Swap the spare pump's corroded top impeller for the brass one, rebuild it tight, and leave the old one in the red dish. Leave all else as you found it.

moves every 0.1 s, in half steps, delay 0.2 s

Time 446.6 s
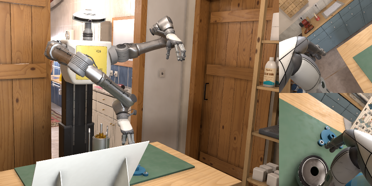C510 R486641634500600500533500406104t509490633i526613635m507613636r489543571e422533624 L547523695500600500444500583104t509510633i525388635m507387635r489387631e551496801

R497518501
R497536501
R498544499500498500500
R498542499
R496532501
R496522501
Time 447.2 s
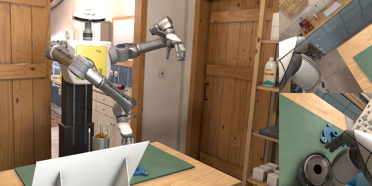C510 R486647633500600500534500406104t509490633i526613635m507613636r489543571e422537626 L547523695500600500444500583104t509510633i525388635m507387635r489387631e551496801

R497512501
R497510501
hold
hold
hold
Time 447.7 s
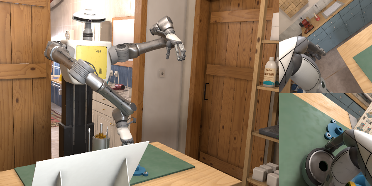C510 R486653633500600500534500406104t509490633i526613635m507613636r489543571e423542627 L546523695500600500444500583104t509510633i525388635m507387635r489387631e551496801

Rt501505501i500496501m500496500
R497498501t501506501i500494501m500495500
Rt501506500
Rt501504500i500496500m500496500
Rt501503500i500497500m500496500
Rt501505500i500497500m500496500
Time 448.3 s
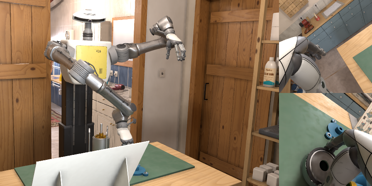C510 R486654633500600500534500406095t510496634i526607636m507608636r489543571e423542627 L546523695500600500444500583104t509510633i525388635m507387635r489387631e551496801

Ri500497500m500496500
Rt500499500i500497500m500496500
R497498501i500497499m500496499
Rt500499500i500497499m500496499
Ri500497500m500495500
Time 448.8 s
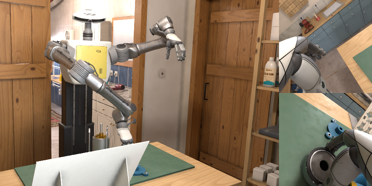C510 R486654634500600500534500406086t510499634i525602636m507602636r489543571e423542627 L546523695500600500444500583104t509510633i525388635m507387635r489387631e551496801

Ri500501500m500495500
Rt500508501i500495501m500496500r500500499
Rt500517502i500491501m500493500r500500497
Rt501524500i499487500m500489499
Rt500522500r500500497
Rt500521500m500488499r500500497
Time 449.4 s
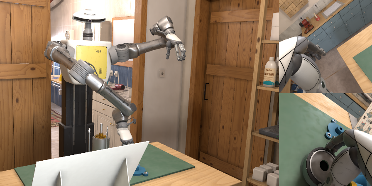C510 R486654634500600500534500406082t510501634i526599636m507599635r489543569e423542627 L546523695500600500444500583104t509510633i525388635m507387635r489387631e551496801

Rt500521500r500500497
Rt500521500r500500497
Rt500521500r500501497
Rt500521500r500501497
Rt500521500m500489499r500501497
R497496501t500521500
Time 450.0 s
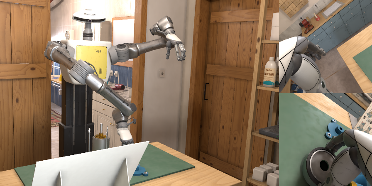C510 R486654634500600500534500406081t510501634i526599635m507598635r489544564e423542627 L547523695500600500444500583104t509510633i525388635m507387635r489387631e551496801

R497492501t500521500r500501498
R497488501t500521500
R497474501t500521500r500502499
R496456501t500521500
R498434499500502500500t500521500
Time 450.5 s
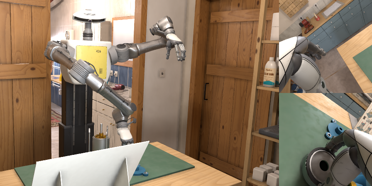C510 R486653634500600500534500406081t510501634i526598635m507598635r489545561e423542627 L547523695500600500444500583104t509510633i525388635m507387635r489387631e551496801

R498410499500506500500t500521500
R498392499500510500500t500521500
R497386501500510500500t499521500
R497386501500512500500t499522500
R497384501500512500500t499522500
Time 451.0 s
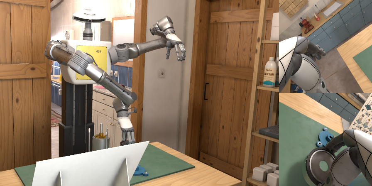C510 R486635633500600500531500405081t510501634i526598635m507598635r489547560e422528624 L547523695500600500444500583104t509510633i525388635m507387635r489387631e551496801

R490386499502512501500t499522500
R479390495502512501500t499521500
R455404484499512502500t499522500
R429426473499512502500t499522500
R409452464502512501500t499522500
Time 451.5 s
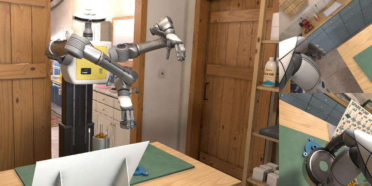C510 R485610633501600500522500402081t510501634i526598635m507598635r489547560e417508621 L547523695500600500444500583104t509510633i525388635m507387635r489387631e551496801

R398476460502512501500t499521500
R398492460500512500500t499521500e422482475
R403498463499512502500t499521500e427488478
R423502471499510502500t499521500e442494484
R449512482499508502500t499521500e469504491
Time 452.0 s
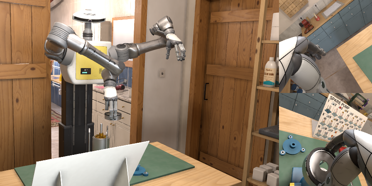C510 R463597624501600500511500401081t510501634i526598635m507598635r489547560e397498614 L546523694500600500444500583104t509510633i525388635m507387635r489387631e551496801

R474516491t499521500
R488508498t499521500
Rt499521500
Rt499521500
Rt499521500
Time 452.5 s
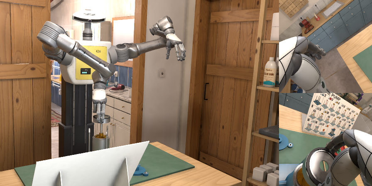C510 R451599620500600499505499400081t510501634i526598635m507598635r489547560e389498611 L547523695500600500444500583104t509510633i525388635m507387635r489387631e551496801

Rt499521500
R497500501t499521500
R497516501t499521500
R497536501t499521500
R496550501t499521500
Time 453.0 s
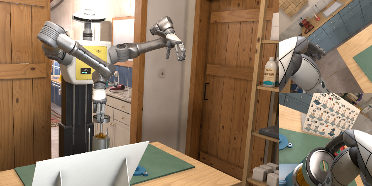C510 R451600620500600499505499400081t510501634i526598635m507598635r489547560e389498611 L546523695500600500444500583104t509510633i525388635m507387635r489387631e551496801

R496556501t499521500
R496554501501500498500t499521500
R496548501t499521500
R496534501t498521500
R495520502t498521500
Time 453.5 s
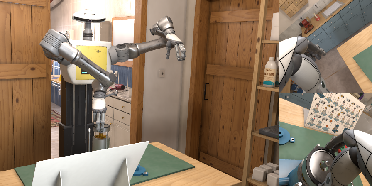C510 R451611620499600500505500400081t510501634i526598635m507598635r489547560e393508610 L547523695500600500444500583104t509510633i525388635m507387635r489387631e551496801

R497510501t498521500
R497508501t498521500
R497506501t498521500
R496506501t498521500
Rt498521500
